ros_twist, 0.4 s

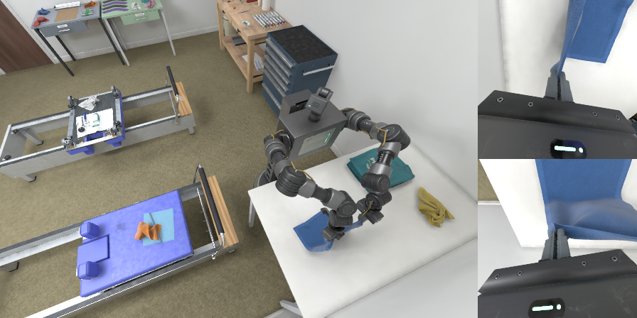R 612 -224 1024, 20 -3 -98, -19 98 -7, 4. L 606 -22 1041, 20 0 -98, -98 -2 -20, 3. Base. Camera 637 -698 2081, -51 20 -84, 39 92 -2

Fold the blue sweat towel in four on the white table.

right_twist: {linear: {x: 0.090, y: 0.002, z: -0.069}, angular: {x: 0.01, y: 0.04, z: 0.07}}
right_gripper: {position: 0.002}
left_twist: {linear: {x: 0.069, y: 0.002, z: -0.063}, angular: {x: -0.03, y: -0.20, z: 0.06}}
left_gripper: {position: 0.000}
cmd_vel: {linear: {x: 0.000, y: 0.000}, angular: {z: 0.000}}
